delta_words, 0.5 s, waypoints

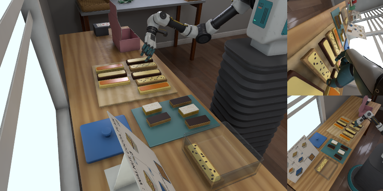R 1 558 1123, -54 82 -17, 30 0 -95, 44, tips 15 6 125, 15 87 125, 6 43 74, -10 40 66, -22 39 59. Base. Camera 647, 0 60 80, 100 1 0

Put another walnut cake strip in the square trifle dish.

R left 5 down 38 away 3 cw 3 open 1t500500500i500500500m500500500r500500500l500500500 B500500500
